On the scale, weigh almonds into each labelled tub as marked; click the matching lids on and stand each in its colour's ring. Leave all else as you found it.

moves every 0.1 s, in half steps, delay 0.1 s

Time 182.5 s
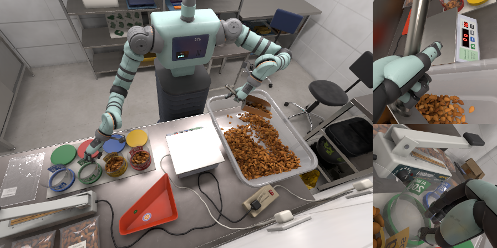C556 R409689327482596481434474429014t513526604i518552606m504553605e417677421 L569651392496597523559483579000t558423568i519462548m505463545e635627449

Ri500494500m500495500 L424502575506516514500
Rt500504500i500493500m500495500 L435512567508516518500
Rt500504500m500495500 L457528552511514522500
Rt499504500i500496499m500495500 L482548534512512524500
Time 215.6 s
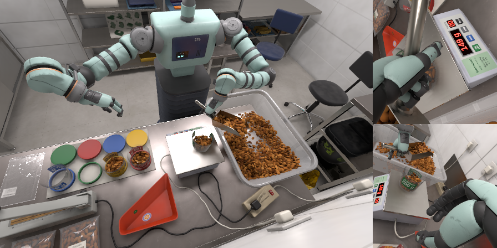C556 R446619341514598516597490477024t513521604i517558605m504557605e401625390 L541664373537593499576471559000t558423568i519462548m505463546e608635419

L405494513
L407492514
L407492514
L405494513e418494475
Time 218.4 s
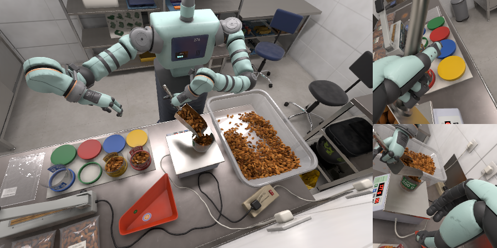C556 R446619341514598516597489477024t513521604i517558605m504557605e401625390 L500650375492595531584490553000t558423568i519462548m505463545e582634407

L465498531
L462496534
hold
hold
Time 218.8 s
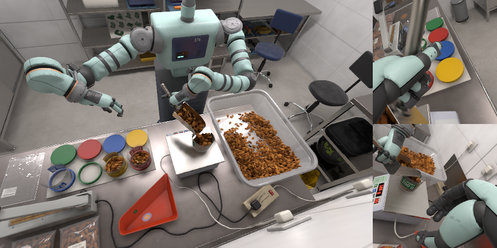C556 R446619341514598516597490477024t513521604i517558605m504557605e401625390 L496650378492595531584489553000t558423568i519462548m505463545e581634407

L504496502
hold
hold
hold
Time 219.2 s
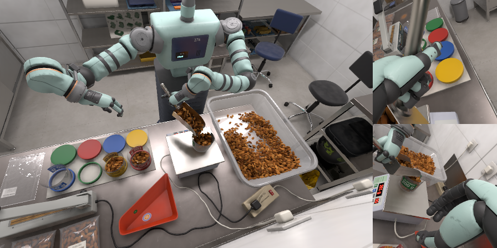C556 R446619341514598516597490477024t513521604i517558605m504557605e401625389 L496650378492595531584490553000t558423568i519462548m505463545e580634407

L503494504
hold
hold
hold
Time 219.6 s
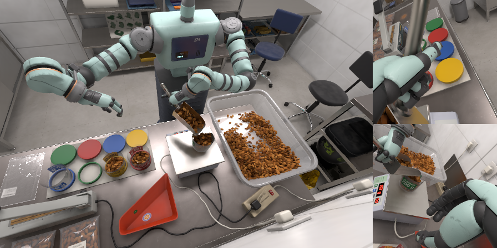C556 R446619341514598516597490477024t513521604i517558605m504557605e401625390 L496650378492595531584490553000t558423568i519462548m505463545e581634407

hold
hold
L501496503
hold
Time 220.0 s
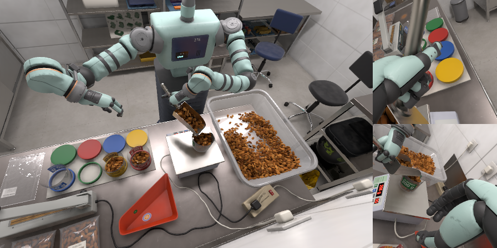C556 R446619341514598516597490477024t513521604i517558605m504557605e401625390 L496650378492595531584490553000t558423568i519462548m505463545e581634407

L519494490
L542494472497500496500
L519494490
L470494527
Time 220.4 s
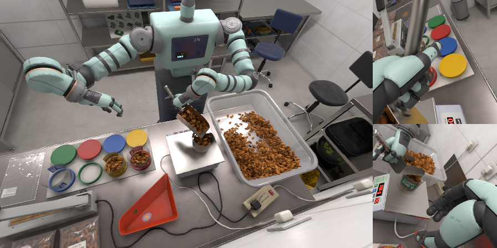C556 R446619341514598516597490477024t513521604i517558605m504557605e401625390 L501650374493595531584489553000t558423568i519462548m505463545e583633407

L458496536e472504497
L477496522
hold
hold
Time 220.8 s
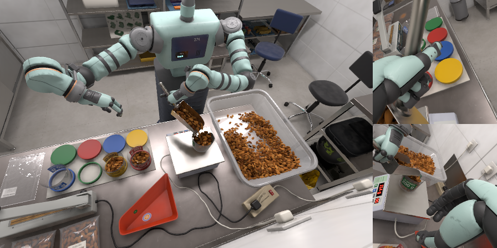C556 R445619341514598516597489477024t513521604i517558605m504557605e401625390 L495649379494595531584489553000t558423568i519462548m505463545e579633407

hold
hold
hold
hold
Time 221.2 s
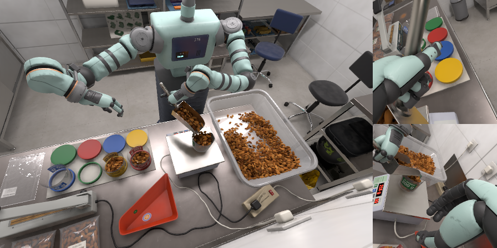C556 R446619341514598516597490477024t513521604i517558605m504557605e401625390 L495650379493595531584489553000t558423568i519462548m505463545e580633407

hold
hold
L531500480497500496500
L549504467496500495500
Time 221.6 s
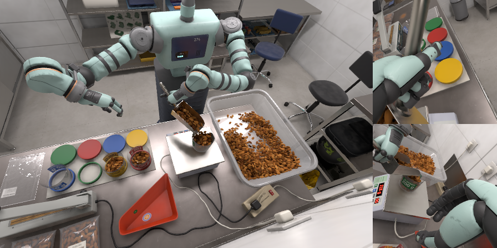C556 R446619341514598516597490477024t513521604i517558605m504557605e401625390 L495650379494595531584489553000t558423568i519462548m505463545e579633407

L511502497
L465498531
L463494530
L485494515
